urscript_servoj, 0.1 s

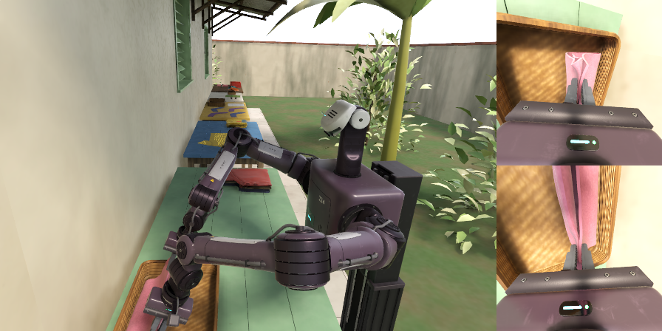R joints 113 19 -124 93 -58 -4 79, 594 -96 924, 41 -4 -91, 91 -9 41, 8. L joints 112 32 -124 92 -53 -2 54, 619 162 925, 41 -4 -91, 91 -9 41, 8. Torso joints 700. Base. Camera 501 799 1625, -16 -92 -35, -99 16 3
servoj([1.9701, 0.3339, -2.1622, 1.6253, -1.0141, -0.0663, 1.3746]) # right
rq_move(235) # right
servoj([1.9508, 0.5597, -2.1687, 1.6108, -0.9175, -0.0389, 0.9494]) # left
rq_move(237) # left
set_torso([0.700])
set_base([0.000, 0.000, 0.0000])

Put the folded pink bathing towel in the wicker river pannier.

servoj([1.9529, 0.3443, -2.1629, 1.6615, -1.0104, -0.0821, 1.3970]) # right
rq_move(242) # right
servoj([1.9315, 0.5854, -2.1656, 1.6567, -0.9179, -0.0733, 0.9598]) # left
rq_move(244) # left
set_base([0.000, 0.000, -0.0002])
